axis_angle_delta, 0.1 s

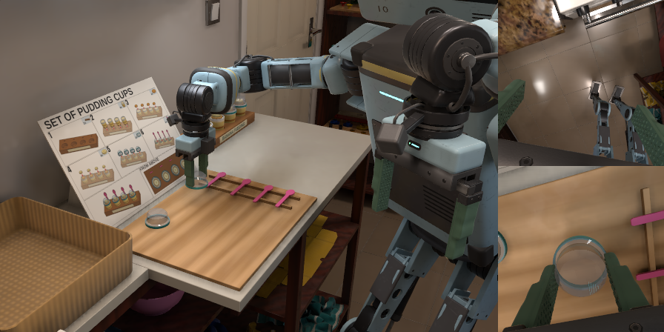R 452 -377 947, 0 -1 -100, -86 -51 0, 48. L 507 362 1224, 0 0 -100, 0 -100 0, 110. Base. Camera 970 736 1560, -47 -77 -43, -86 51 2

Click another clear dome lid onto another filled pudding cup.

right position: -3.2 -4.3 0.6; rotation: 0.29 0.94 -0.16 0.2; gripper: 4.7
left position: 0.0 0.0 0.0
base: 0.0 0.0 0.0
